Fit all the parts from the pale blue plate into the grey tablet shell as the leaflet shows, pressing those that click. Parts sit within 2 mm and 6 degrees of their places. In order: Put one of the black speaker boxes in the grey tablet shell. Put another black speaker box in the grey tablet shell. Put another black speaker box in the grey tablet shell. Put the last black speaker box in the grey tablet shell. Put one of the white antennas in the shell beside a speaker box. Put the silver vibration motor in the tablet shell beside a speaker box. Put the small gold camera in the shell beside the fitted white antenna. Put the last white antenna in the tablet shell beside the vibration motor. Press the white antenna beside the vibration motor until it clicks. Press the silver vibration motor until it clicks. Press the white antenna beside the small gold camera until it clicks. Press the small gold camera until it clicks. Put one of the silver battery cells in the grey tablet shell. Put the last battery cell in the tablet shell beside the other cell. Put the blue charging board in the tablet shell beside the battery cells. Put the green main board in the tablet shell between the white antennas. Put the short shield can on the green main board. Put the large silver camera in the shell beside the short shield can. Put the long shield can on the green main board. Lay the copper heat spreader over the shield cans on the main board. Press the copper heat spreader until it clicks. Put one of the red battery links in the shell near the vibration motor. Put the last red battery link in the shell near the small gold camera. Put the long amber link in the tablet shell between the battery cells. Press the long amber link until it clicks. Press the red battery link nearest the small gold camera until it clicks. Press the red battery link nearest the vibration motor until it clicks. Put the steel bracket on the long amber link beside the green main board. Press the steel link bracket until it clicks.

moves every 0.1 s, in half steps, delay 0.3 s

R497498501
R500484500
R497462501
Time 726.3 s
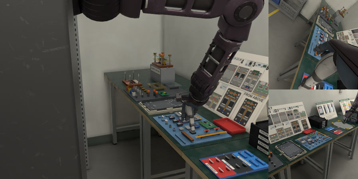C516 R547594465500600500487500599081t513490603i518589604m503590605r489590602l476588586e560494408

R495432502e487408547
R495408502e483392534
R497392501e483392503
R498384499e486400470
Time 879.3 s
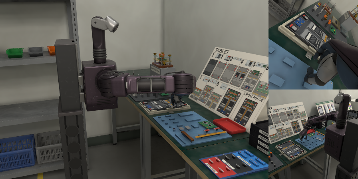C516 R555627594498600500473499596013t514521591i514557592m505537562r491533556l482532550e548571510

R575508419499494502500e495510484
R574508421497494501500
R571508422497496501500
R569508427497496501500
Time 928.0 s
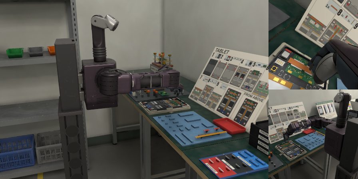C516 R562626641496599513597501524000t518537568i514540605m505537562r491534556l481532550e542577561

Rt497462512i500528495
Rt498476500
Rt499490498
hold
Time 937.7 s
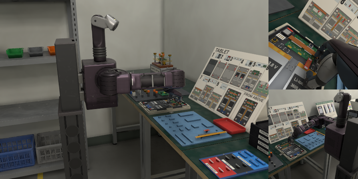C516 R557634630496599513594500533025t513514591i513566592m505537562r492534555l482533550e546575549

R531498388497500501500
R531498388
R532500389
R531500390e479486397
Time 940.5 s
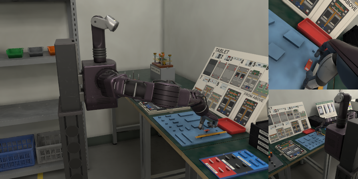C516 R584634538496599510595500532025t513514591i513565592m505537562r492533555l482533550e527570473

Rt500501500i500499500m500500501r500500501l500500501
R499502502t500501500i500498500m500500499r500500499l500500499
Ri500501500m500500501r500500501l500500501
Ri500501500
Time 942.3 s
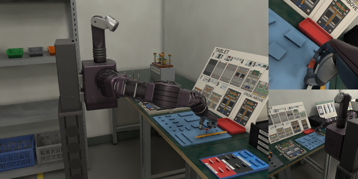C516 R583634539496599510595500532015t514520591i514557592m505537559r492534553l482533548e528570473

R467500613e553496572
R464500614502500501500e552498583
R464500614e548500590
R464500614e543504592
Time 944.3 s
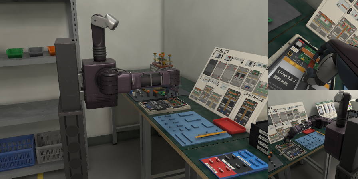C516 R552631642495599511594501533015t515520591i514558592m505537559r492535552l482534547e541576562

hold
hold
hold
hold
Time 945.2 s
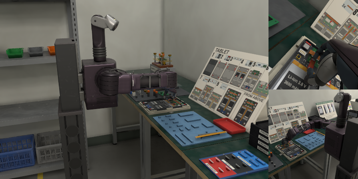C516 R551634646495599512594501533015t514520591i515557592m505537559r492535552l482534547e539580565

hold
R497502501504502502500
R497504501506502501500
R497508501506502501500
R498508499504502502500
R500508500
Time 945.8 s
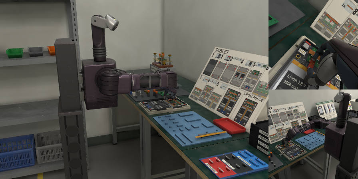C516 R552634645495599512594501533015t514520591i515557592m505537559r492535552l482534547e539580565

R500506500
hold
hold
hold
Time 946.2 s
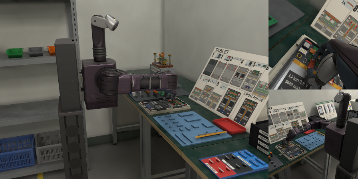C516 R551636646494599516595501531015t514520591i515557592m505537559r492535552l482534547e540582564

Rt500501499i500499499
Rt499500500i500499500
Rt500498500i500502500
Rt500495500i500504500
Rt499493500i499508500m500500501r500500501l500500501
R497500501t500496500m500500502r500500502
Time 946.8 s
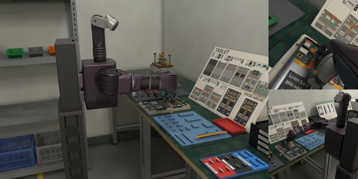C516 R551636646494599516595501531015t514520591i515557592m505537559r492535552l482534547e540582564

Rm500500503r500499502l500500501
Ri499502500r500500502l500500501
R500492496500498500500l500500501
R504476488500496500500m500500501r500500501
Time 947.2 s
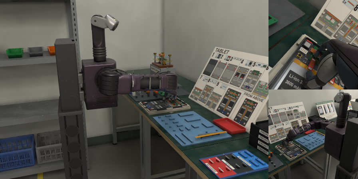C516 R551636646494599516595501531024t513513591i514564591m505537560r492534553l482534548e540582564

R510470467500488500500
R518480435501478498500l500499501
R525494407499468497500e541486389
R529500396498464499500e535486379
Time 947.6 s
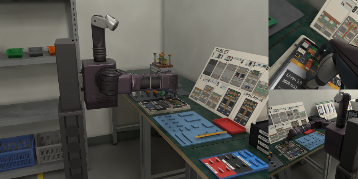C516 R552633644494599516594501533025t514513591i513565591m505537562r492534555l482534549e540581563

R530498394498462499500e524486378
R530500394498460499500e515484375
R529500396498460499500
R528500397498460499500
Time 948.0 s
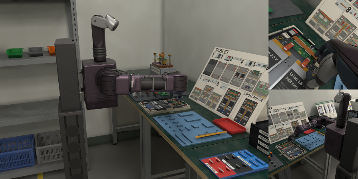C516 R557632626492599514585499553025t514513591i513566591m505537562r492534555l482533550e548578543

R529498400498462499500
R528498402498462499500
R528498402498462499500
R527498404498460499500
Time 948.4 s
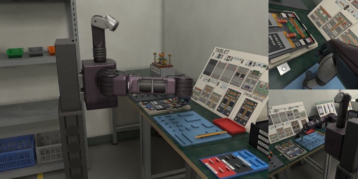C516 R563632604490599510567499574025t514513591i513566591m505537562r492534555l482533550e549575519

R528498402498460499500
R529500400498460499500
R526500401498460499500
R526500401498460499500e477514457
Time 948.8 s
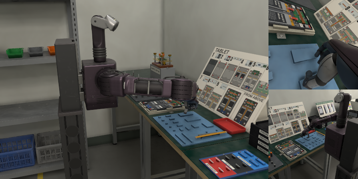C516 R569632584488599507545499589025t514513591i513566591m505537562r492534555l482533550e545573500

R526500401498460499500
R529498400499460497500
R529498396499460497500
R529500396496460498500
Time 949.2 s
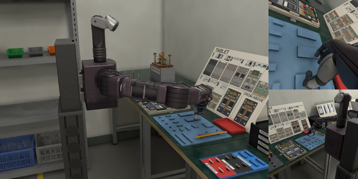C516 R575632564488599503519499598025t514513591i513566591m505537562r492534555l482533550e539576489

R527500399496462498500
R525500407496464498500e508498511
R520504427498472499500e511490514
R513514453498482499500e511488514
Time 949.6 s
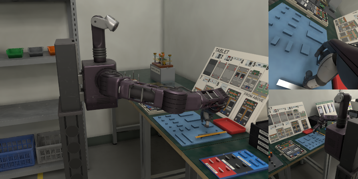C516 R581632545489599500495499600025t514513591i513566591m505537562r492534555l482533550e536579484

R507518477496490498500e506498510
R502508492e504498506
hold
hold
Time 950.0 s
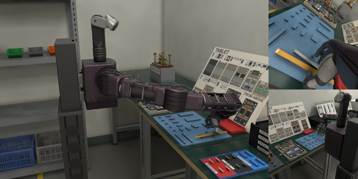C516 R585634529490599498475499597025t514513591i513566591m505537562r492534555l482533550e538578486

hold
hold
hold
hold
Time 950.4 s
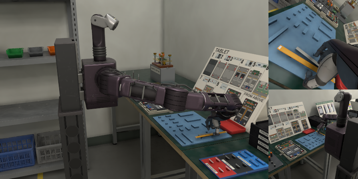C516 R586634528490599497474501597025t514513591i513566591m505537562r492534555l482533550e538578487

R498498504
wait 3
Rt501512499i502488500
R497500501t500504499i500498499m500500499
Ri500499499m500500498r500500498l500500499
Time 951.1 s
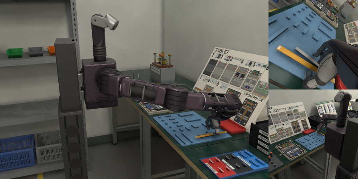C516 R586634528490599496474501597025t514513591i513566591m505537562r492534555l482533550e538578487

R497502501t500504500i500495500m500500501r499500500l500500501
R497504501502500501500t501506500i501496501m500500501r500500501l500500501
R498508499t500502500i500496500
R498510499t500502500i500497500
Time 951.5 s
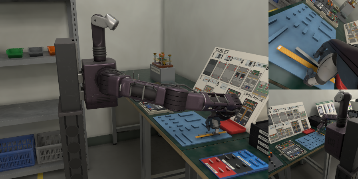C516 R586634528490599496474501597018t514519590i514561591m505537561r492534554l482533549e538578487

R497510501
Rt500502500
Rt500500499i500498499m500500499r500500499l501500499
Rt500500499i500498499m500500498r500500498l501500498
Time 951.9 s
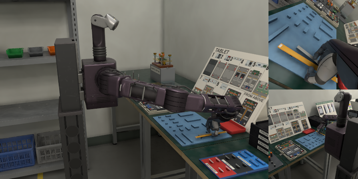C516 R586636528490599497474500597010t514523591i514555592m505537562r492534556l482533550e538579487

Rt500499500i500499500m499500500r499500500l500500499
Rt500501500i500498500m500500499r500500499l500500499
Rt500504501i500496501m500500501r500500501l500500501
hold
Rt500504500i500495500
Ri501495500
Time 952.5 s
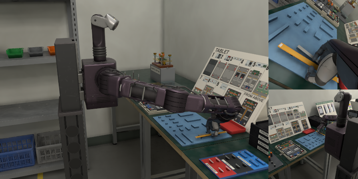C516 R586637528490599497474500597007t514525590i515552591m505536561r492534554l482533549e538579487

Rt501503500i501495500
Rt501500499i501498499
R497496501i500499498m500500499r500500498l500500498
R497486501t500501498m500500498
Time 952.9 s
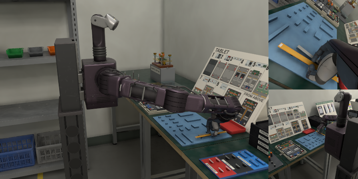C516 R586637528490599497474500597002t514528591i515548593m505536562r492534555l482533550e538579487

R494472508t500503499i500497499r500500498
R490462520m500500498r500500498l500501499
R480468544m500500498
R467482573
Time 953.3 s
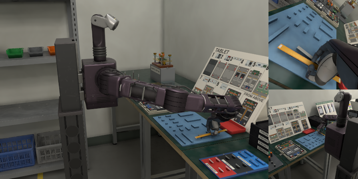C516 R585635528490599497474500597002t515527590i516547591m505536561r492534554l482533548e538579487

R457494593e507490508
R452498602e513490518
R452498602501500503500e513494522
R452500603e519496532
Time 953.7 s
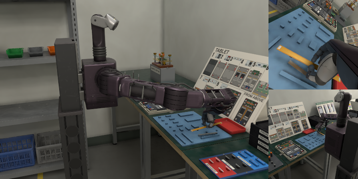C516 R581630538490599497474500597002t514527591i515547592m505536558r492534552l482534547e538576486

R452500603
R452498603
R452498602
R452500603500500500500
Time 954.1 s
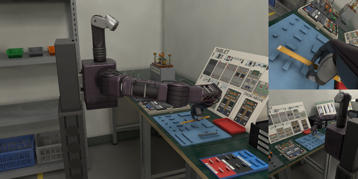C516 R571631559489599497474500597002t514527591i515547592m505536558r492534552l482534547e540575490

R452500603e524488564
R452500603
R452498602
R452498602
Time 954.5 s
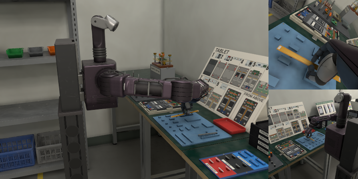C516 R563630577489599497474500597002t514527591i515547592m505536558r492534552l482534547e545574500

R454498602502500501500e510494581
R454498602e507494587
R452500602500500500500e502492593
R451500601e496498595
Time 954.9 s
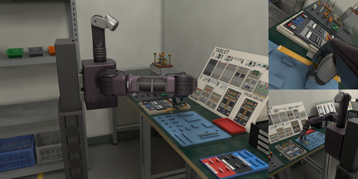C516 R553630600488599496474500597002t514527591i515547592m505536558r492534552l482534547e549573516

R454500598500500500500e490500589
R458498591e486500585
R465506572e485500569
R476518546e490510546
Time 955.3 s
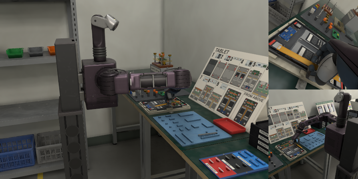C516 R543630621488599496474501596002t514527591i515547592m505536558r492534552l482534547e549571535

R489520521
hold
hold
R497498501
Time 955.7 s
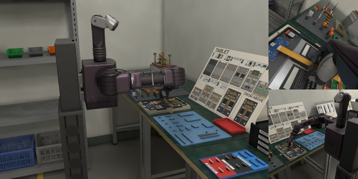C516 R537633633487599496474501596002t514527591i515547592m505536558r492534552l482534547e546572549

hold
R497500501
R499502502493502501500
R499506502485504503500
R498506504485504503500
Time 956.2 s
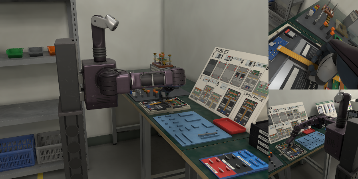C516 R537633634487599496474500596002t514527591i515547592m505536558r492534552l482534547e546573550

R496508503487502503500
R497508501
R497510501
hold
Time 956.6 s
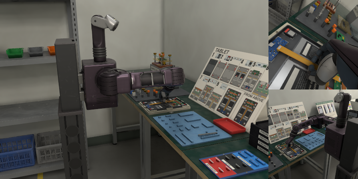C516 R537634634486598489475507597002t514527591i515547592m505536558r492534552l482534547e545573553

hold
hold
R498498499
R498496499
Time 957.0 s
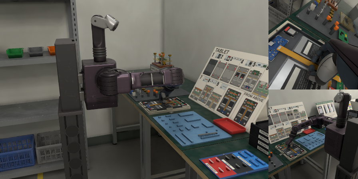C516 R537636634485598486476510597002t514527591i515547592m505536558r492534552l482534547e545574555

R498498499
R498502499
hold
hold
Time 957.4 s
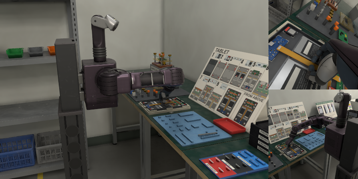C516 R537636634485598486476510597002t514527591i515547592m505536558r492534552l482534547e545574554

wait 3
R498502499
hold
hold
Rt500502499i500499500
Rt500500501i500499500
Rt500498500i500502500
Rt500495500i500504500
Rt500494500i499505500
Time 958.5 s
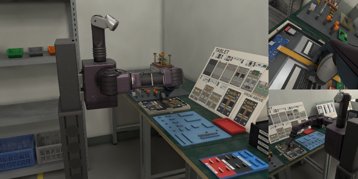C516 R537636634485598487476510597002t514527591i515547592m505536558r492534552l482534547e545574554

Rt500498500
Ri499504501
hold
R497488501
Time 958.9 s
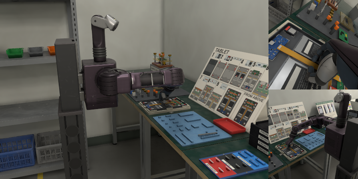C516 R537636633485598486476510597007t514523591i515549591m505536558r492534552l482534547e545574554

R497466501i499503501
R498456499503504499500i500503500m500500501r500500501l500500501
R498464495510510498500t500501500i500501500m500500502r500500502
R497480492514512498500m500500503l500499502
